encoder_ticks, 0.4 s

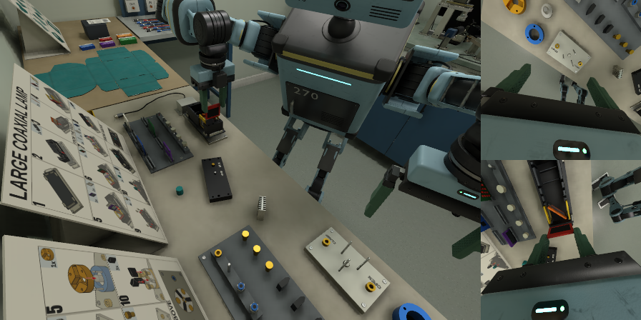R joints 151 54 -100 121 -69 93 -1, 423 -237 972, 0 -1 -100, -92 39 0, 49. L joints 144 32 -92 64 102 -107 33, 617 274 1049, 0 0 -100, 0 -100 0, 110. Torso joints 323. Base. Camera 912 133 1349, -63 -34 -70, -52 85 6
3766,2661,909,3424,1258,3111,2040,49,3689,2417,1000,2771,3210,835,2419,110,323,0,0,2048

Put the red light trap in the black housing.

3762,2662,908,3425,1256,3109,2040,39,3689,2417,1000,2771,3210,836,2419,110,323,0,0,2048
